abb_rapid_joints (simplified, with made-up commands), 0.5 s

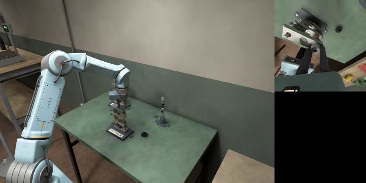R joints -29 37 -36 91 -136 -70 -38, 601 54 207, 2 1 -100, 68 -74 0, 24. Torso joints 493. Base. Camera -26 -592 767, 67 58 -47, 63 -77 -5
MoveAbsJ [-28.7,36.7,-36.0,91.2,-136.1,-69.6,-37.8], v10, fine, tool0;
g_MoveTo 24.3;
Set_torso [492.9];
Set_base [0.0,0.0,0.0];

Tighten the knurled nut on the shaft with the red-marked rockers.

MoveAbsJ [-36.4,39.3,-48.4,94.1,-126.6,-72.1,18.4], v100, fine, tool0;
g_MoveTo 0.0;
Set_base [0.1,0.0,0.0];
